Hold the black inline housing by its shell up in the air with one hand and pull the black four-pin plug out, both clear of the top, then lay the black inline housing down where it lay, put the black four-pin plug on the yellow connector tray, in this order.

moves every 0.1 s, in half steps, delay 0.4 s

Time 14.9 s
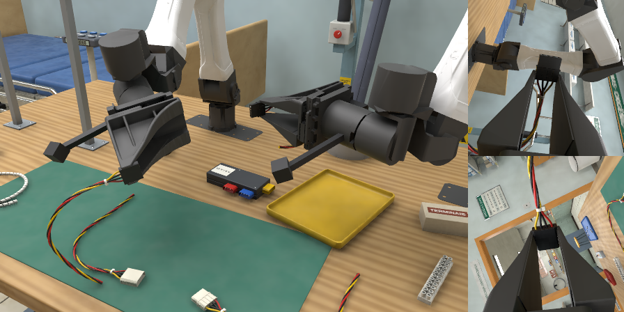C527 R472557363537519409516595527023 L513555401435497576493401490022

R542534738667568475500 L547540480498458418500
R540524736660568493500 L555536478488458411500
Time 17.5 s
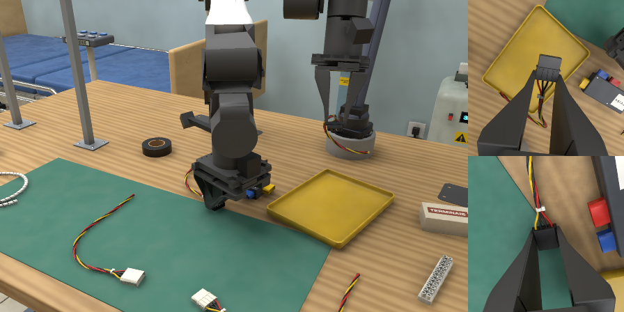C527 R495598396502600493572504569023 L539560392495597477402500521022

hold
R500496496500500500500
R500480494498500500510
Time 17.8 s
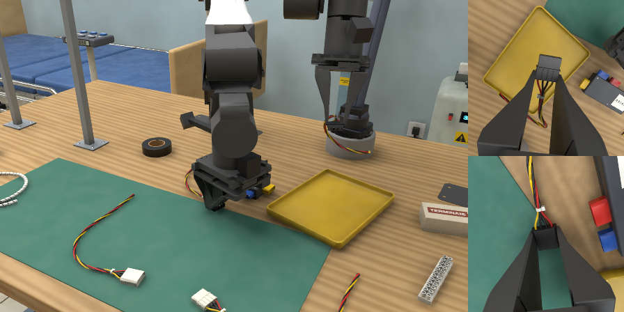C527 R495598396501600493572504569023 L539560392495597477402500521022

R500478494498500500508
R500478494
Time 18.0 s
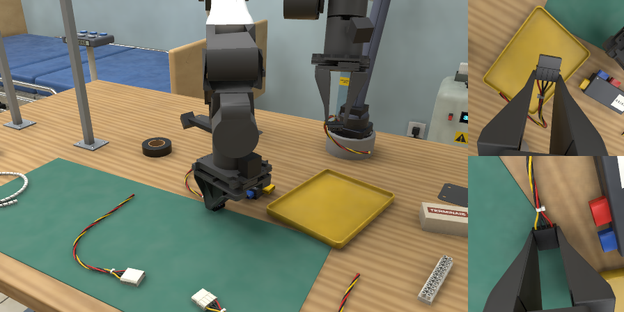C527 R495598396501600493572504569023 L539560392495597477402500521022

hold
R500480494496500500509 L492498500496504500500
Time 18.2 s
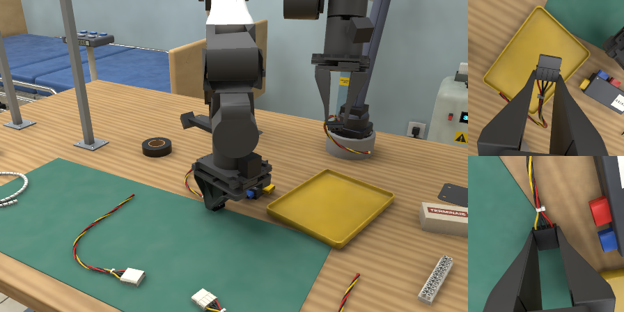C527 R495598396501600493572504569033 L539560392495597477402500521022

R500468502498500500500 L480518503498502506500
R498450510502500500500 L470546505499502512500
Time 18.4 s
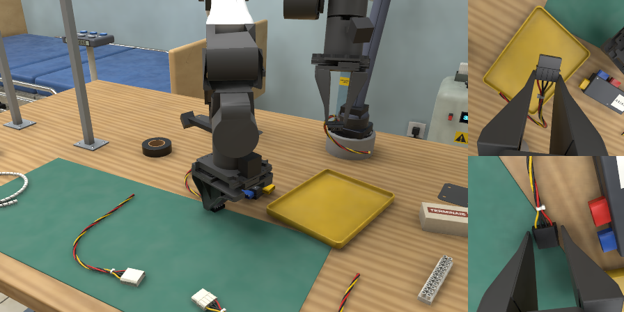C527 R495597396501600493572504569031 L539560392495597477402500521022

R491422518502498500500 L464588506501502516500
R487394521502498500535 L466630507501500514500
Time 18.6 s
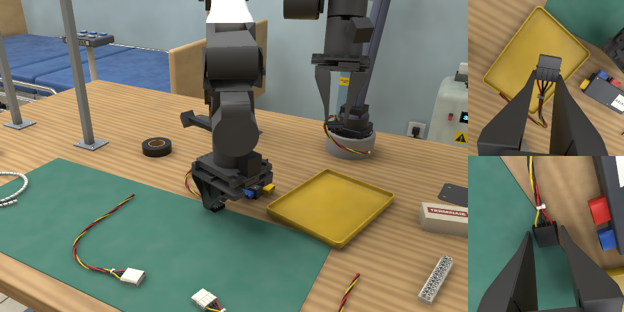C527 R495597396501600493572504569035 L539560392495597477402500521022

R481374527498496498500 L472646505503498512500
R476370535496496498500 L474644505
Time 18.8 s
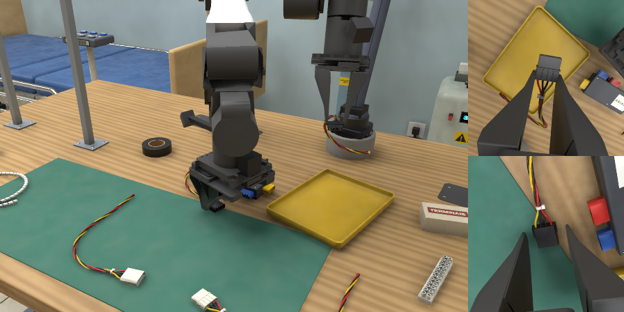C527 R495597397501600495572503569040 L538560392494597477402499521022

R470386551 L478636503504498510500
R469412565502498496500 L486628501504496506500
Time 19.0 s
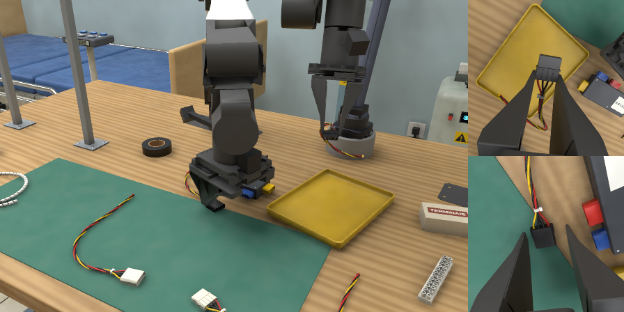C527 R495593398501600497572502569061 L537569392494597477402499521022

R475440559 L492608500504496504500
R482462545502498496500 L496588500504496502500
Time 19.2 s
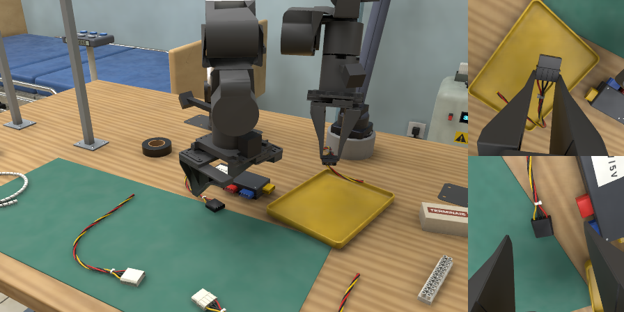C527 R494585399501600495571503570075 L537578392494597477402498521022

R491480534 L500566498504496502500
L504548498502496500500
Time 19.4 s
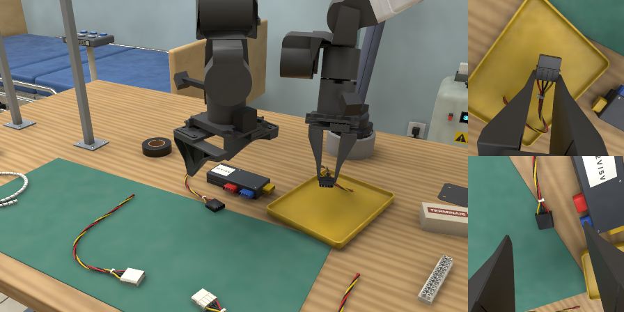C527 R491578402501600494572503570075 L538588392494597477402499521022

L504534498502496498500
hold
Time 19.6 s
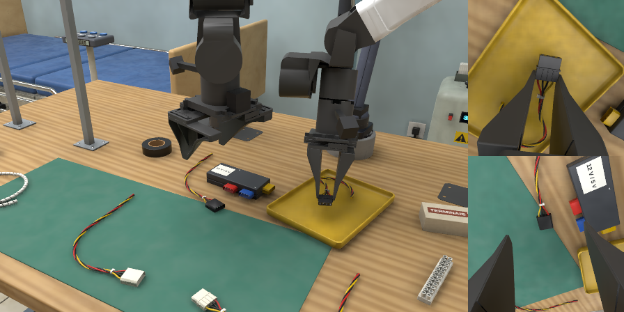C527 R490574404502600493572503570075 L538594392494597477402499520022

hold
hold
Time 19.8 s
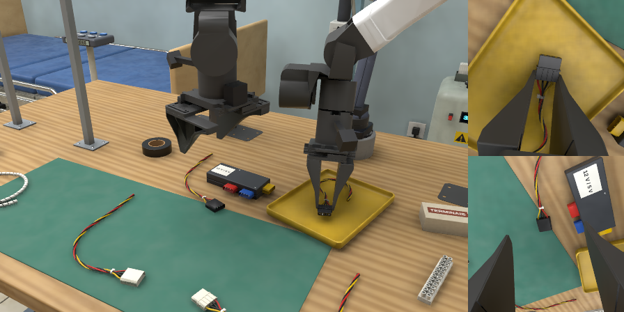C527 R489574406502600494572503570075 L538597392494597477402499520022

L504520500502496500500
L502522500
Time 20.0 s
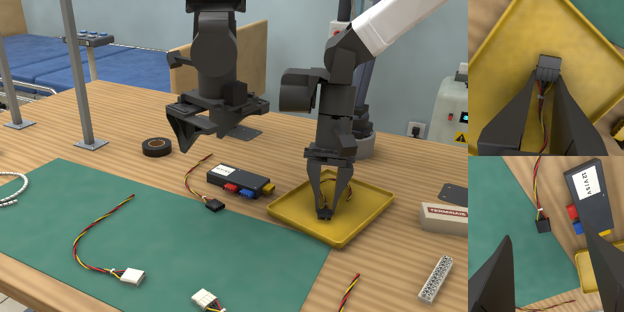C527 R489574406502600494571502570075 L538598392494597477402499520022

L502526500
hold
L504528498
L504528498502498500500
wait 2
L498502500502498502500
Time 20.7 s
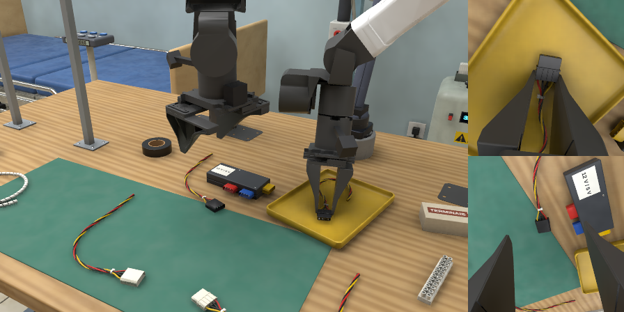C527 R489574406502600494571502570075 L538598392494597477402498520022

L492482502502500504510
L492476502502500504509
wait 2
L492478504502500504509
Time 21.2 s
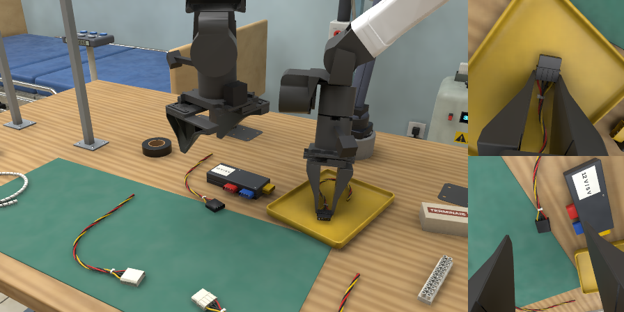C527 R489574406502600494571502570075 L538598392494597477402498520031

L498468502502500502500
L508452498500500498500
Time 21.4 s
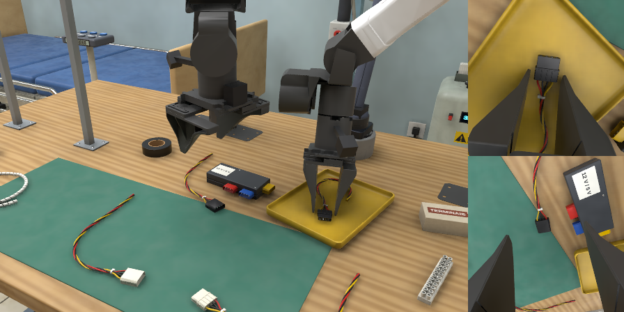C527 R489574406502600494571502570075 L538598392494597477402499520031

L514424493500502496500
L523400489500502496535
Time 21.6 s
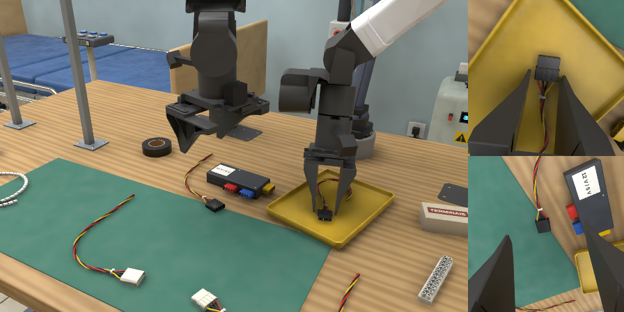C527 R489574406502600494571502570075 L538598392494597477402499520033

L529384481
L537382476502504498500
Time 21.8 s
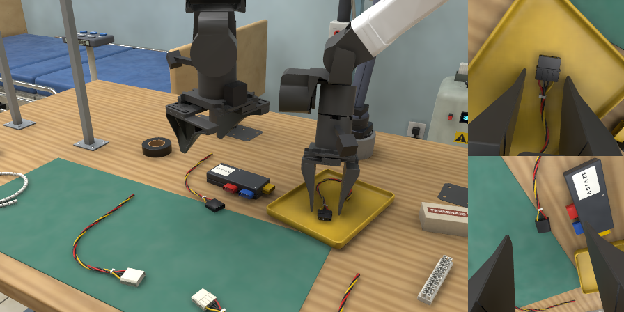C527 R489574406502600494571502570075 L539597392495597477402500520040

L545394468502504500500
L550412464
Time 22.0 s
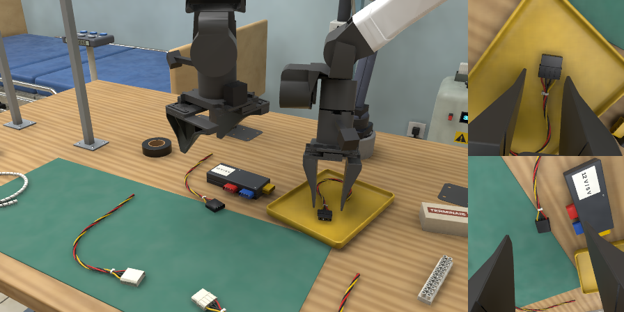C527 R489574406502600494571502570075 L539592391496597477402501520062

L547440470502502498500
L537464478
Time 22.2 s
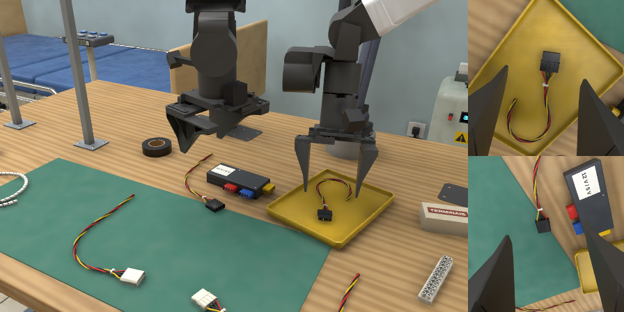C527 R489574406502600495571502570075 L540584390494597477402499520075

L525482487
hold
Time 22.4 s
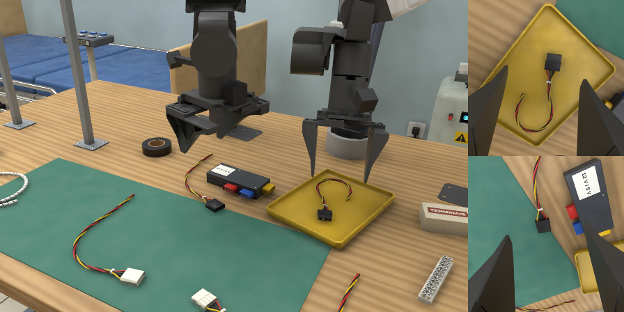C527 R489574406502600495571502570075 L543578388493597477402498520075

hold
hold
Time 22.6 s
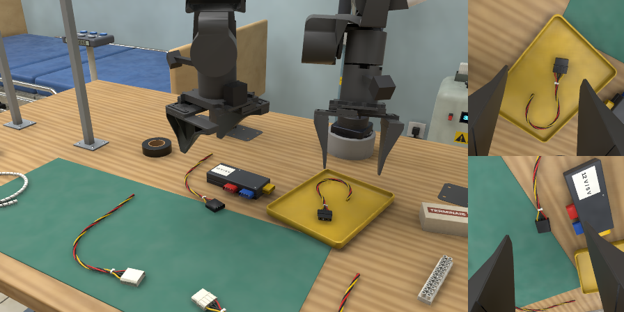C527 R489574406502600495571502570075 L546574386494597477402498520075

hold
hold
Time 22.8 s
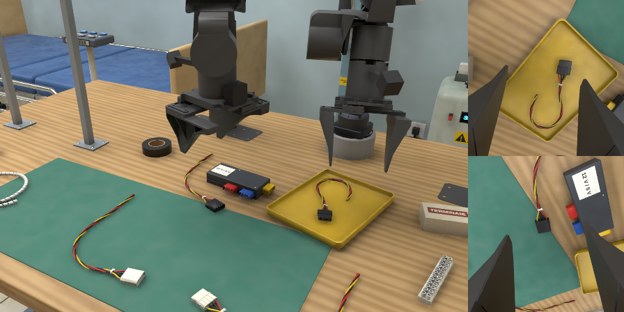C527 R489574406502600495571502570075 L547574385494597477402498520075

hold
hold
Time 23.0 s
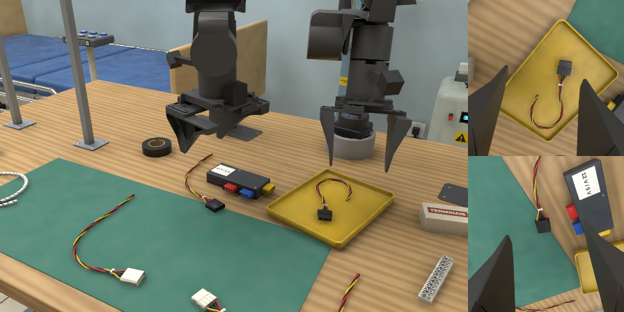C527 R489574406502600495571502570075 L547574385494597477402498520075

hold
hold
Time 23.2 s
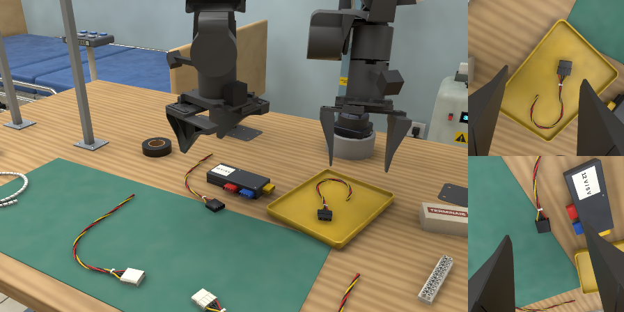C527 R489574406502600495571502570075 L547574385494597477402499520075

hold
hold
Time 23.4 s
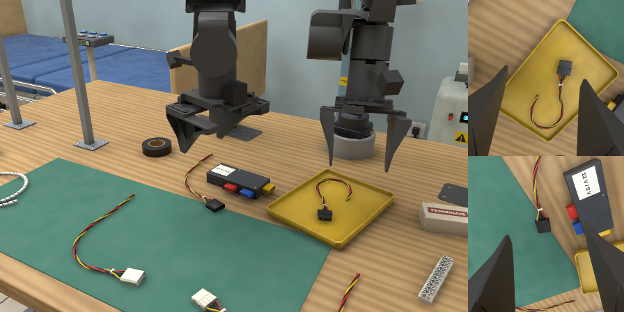C527 R489574406502600495571502570075 L547574385494597477402499520075

hold
hold
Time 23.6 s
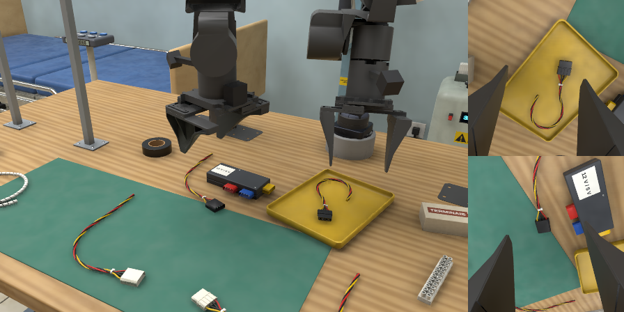C527 R489574406502600495571502570075 L547574385494597477402499520075

done
